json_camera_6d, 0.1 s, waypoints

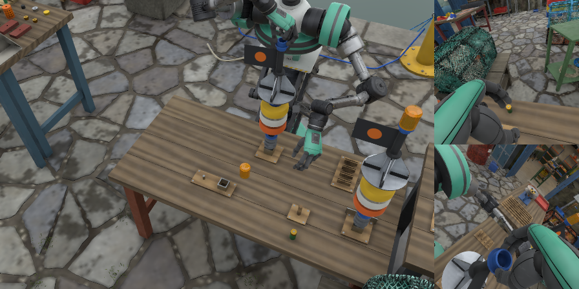R 238 -381 1488, 2 65 76, 97 16 -16, 30, tips 15 25 124, 23 70 125, 6 69 125, -10 41 57, -22 41 51. L 299 61 1544, -41 63 66, -8 -75 66, 44, tips 15 -18 125, 24 -76 126, 6 -77 126, -10 -40 66, -21 -39 59. Base. Camera 1523, -2 -65 -76
{"right": {"position": [0.238, -0.381, 1.488], "rotation": [0.230, -0.740, 0.632, 0.973, 0.162, -0.165], "gripper": 0.030, "thumb": [0.015, 0.025, 0.124], "index": [0.023, 0.070, 0.125], "middle": [0.006, 0.069, 0.125], "ring": [-0.010, 0.041, 0.057], "little": [-0.022, 0.041, 0.051]}, "left": {"position": [0.299, 0.061, 1.544], "rotation": [-0.910, -0.216, -0.355, -0.081, -0.746, 0.661], "gripper": 0.044, "thumb": [0.015, -0.018, 0.125], "index": [0.024, -0.076, 0.126], "middle": [0.006, -0.077, 0.126], "ring": [-0.010, -0.040, 0.066], "little": [-0.021, -0.039, 0.059]}, "base": [0.000, 0.000, 0.000]}

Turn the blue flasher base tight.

{"right": {"position": [0.238, -0.382, 1.488], "rotation": [0.548, -0.641, 0.537, 0.836, 0.404, -0.371], "gripper": 0.015, "thumb": [0.016, 0.044, 0.119], "index": [0.022, 0.061, 0.123], "middle": [0.006, 0.059, 0.122], "ring": [-0.011, 0.042, 0.056], "little": [-0.021, 0.040, 0.052]}, "left": {"position": [0.299, 0.060, 1.544], "rotation": [-0.910, -0.212, -0.355, -0.083, -0.747, 0.659], "gripper": 0.044, "thumb": [0.015, -0.017, 0.125], "index": [0.024, -0.076, 0.126], "middle": [0.006, -0.077, 0.126], "ring": [-0.010, -0.041, 0.066], "little": [-0.021, -0.039, 0.059]}, "base": [0.001, -0.001, 0.000]}
